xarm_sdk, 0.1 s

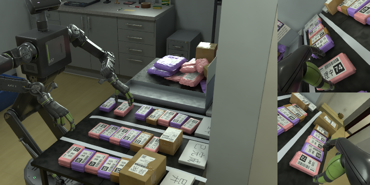R 439 -396 187, 8 1 -100, 100 2 8, 84, tips 15 -3 124, 24 96 125, 7 96 125, -10 40 66, -21 39 59. L 466 137 62, 8 1 -100, -100 0 -8, 84, tips 15 3 125, 24 -96 126, 7 -97 126, -10 -40 66, -21 -39 59. Base. Camera 1420 -1477 1073, -41 79 -45, 89 46 -2
right.set_servo_cartesian([439.0, -395.7, 186.6, 175.5, -0.2, 91.4])
right.set_gripper_position(744)
right.move_thumb(15.0, -2.7, 124.1)
right.move_index(23.5, 96.3, 125.1)
right.move_middle(6.7, 96.2, 125.0)
right.move_ring(-10.0, 40.2, 65.7)
right.move_little(-21.1, 38.7, 59.2)
left.set_servo_cartesian([465.7, 137.4, 62.0, -175.4, 0.5, -89.8])
left.set_gripper_position(744)
left.move_thumb(15.3, 2.6, 125.0)
left.move_index(23.9, -95.9, 125.8)
left.move_middle(6.7, -96.8, 125.7)
left.move_ring(-9.6, -40.2, 65.6)
left.move_little(-21.5, -39.4, 59.4)
base.move(0.0, 0.0, 0.0)

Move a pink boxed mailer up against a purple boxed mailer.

right.set_servo_cartesian([439.0, -395.4, 186.6, 175.5, -0.2, 91.4])
right.set_gripper_position(742)
right.move_thumb(15.0, -2.6, 124.5)
right.move_index(23.3, 96.1, 125.4)
right.move_ring(-10.0, 40.2, 65.9)
right.move_little(-20.8, 38.8, 59.2)
left.set_servo_cartesian([466.1, 137.0, 56.8, -175.6, 0.5, -89.9])
left.set_gripper_position(747)
left.move_thumb(15.4, 2.6, 124.9)
left.move_index(23.9, -96.4, 125.8)
left.move_middle(6.7, -97.6, 125.5)
left.move_ring(-9.6, -40.3, 64.9)
left.move_little(-21.3, -39.5, 58.9)
